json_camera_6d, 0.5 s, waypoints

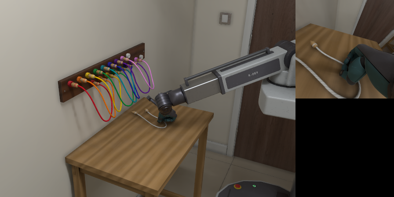R 76 121 1636, -30 74 61, 66 -31 69, 0, tips 18 38 103, 20 53 103, 7 36 87, -9 32 79, -18 32 70. Base. Camera 784, 1 -91 -42
{"arm": {"position": [0.076, 0.121, 1.636], "rotation": [-0.692, -0.604, 0.394, 0.658, -0.305, 0.688], "gripper": 0.000, "thumb": [0.018, 0.038, 0.103], "index": [0.020, 0.053, 0.103], "middle": [0.007, 0.036, 0.087], "ring": [-0.009, 0.032, 0.079], "little": [-0.018, 0.032, 0.070]}, "base": [0.000, 0.000, 0.000]}

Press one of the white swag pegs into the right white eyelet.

{"arm": {"position": [0.076, 0.123, 1.636], "rotation": [-0.693, -0.604, 0.394, 0.658, -0.307, 0.688], "gripper": 0.000, "thumb": [0.018, 0.043, 0.104], "index": [0.020, 0.049, 0.101], "middle": [0.006, 0.036, 0.087], "ring": [-0.009, 0.032, 0.078], "little": [-0.018, 0.033, 0.071]}, "base": [0.000, 0.000, 0.000]}
